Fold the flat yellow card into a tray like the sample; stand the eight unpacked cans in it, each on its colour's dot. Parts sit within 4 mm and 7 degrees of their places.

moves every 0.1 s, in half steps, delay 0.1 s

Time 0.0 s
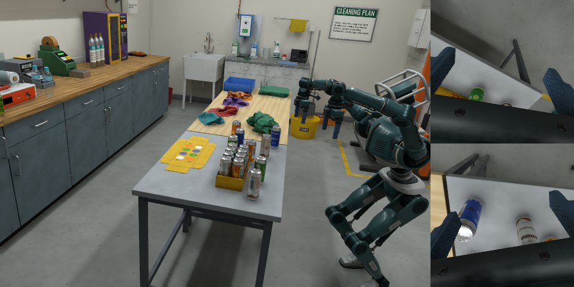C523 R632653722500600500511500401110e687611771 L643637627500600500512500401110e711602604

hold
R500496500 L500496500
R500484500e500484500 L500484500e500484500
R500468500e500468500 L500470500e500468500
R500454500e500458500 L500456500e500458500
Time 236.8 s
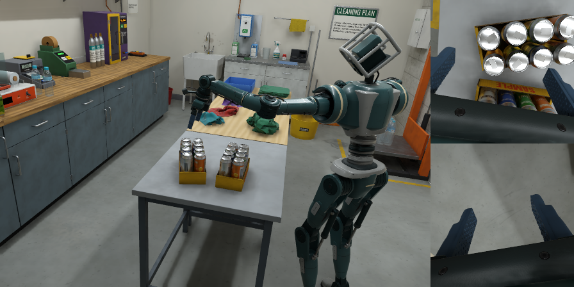C523 R695661760500600500410500543068e769598745 L480638630476597506524500597110e559600594

hold
hold
hold
hold
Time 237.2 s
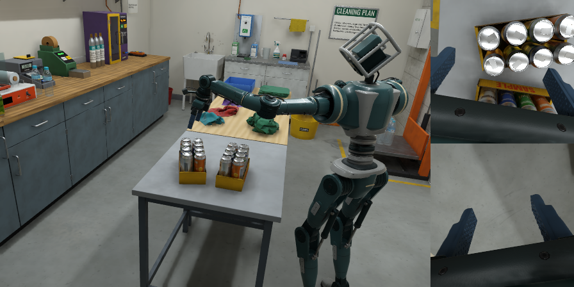C523 R695661760500600500410500543068e769598745 L480638630476597506524500597110e559600594

hold
hold
hold
hold
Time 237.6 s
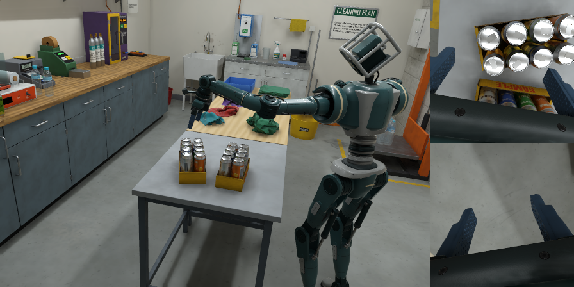C523 R695661760500600500410500543068e769598745 L480638630476597506525500597110e559600594

done
